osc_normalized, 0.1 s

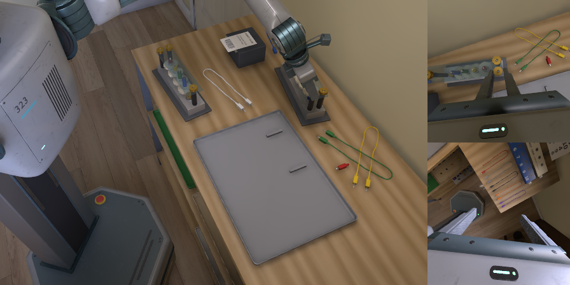R 331 -501 1228, 0 0 -100, 0 -100 0, 128. L 699 431 905, 37 21 -91, 49 -87 0, 28. Base. Camera 643 -458 1789, -17 57 -80, 97 26 -2

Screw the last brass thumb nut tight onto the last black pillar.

[0.000, 0.000, 0.000, 0.000, 0.000, 0.000, -1.00, 0.025, 0.017, -0.001, 0.000, 0.000, 0.000, 0.58, 0.000, 0.000, 0.000]
